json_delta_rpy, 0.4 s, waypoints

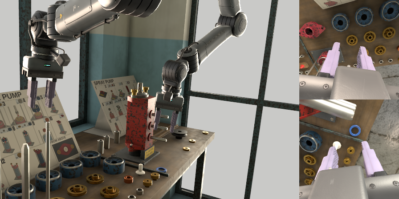R 112 -144 163, 9 6 -99, -68 -72 -11, 48. L 200 275 276, 5 7 -100, -7 -99 -7, 36. Base. Camera -564 612 452, 70 -69 -18, -70 -72 7

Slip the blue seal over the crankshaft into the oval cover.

{"right": {"position": {"x": -7.5, "y": 3.2, "z": -122.0}, "rotation": {"roll": -10.1, "pitch": -2.2, "yaw": -11.8}}, "left": {"position": {"x": 0.0, "y": 0.2, "z": 0.0}}, "base": {"forward": 0.0, "left": -0.1, "turn_left": 0.0}}
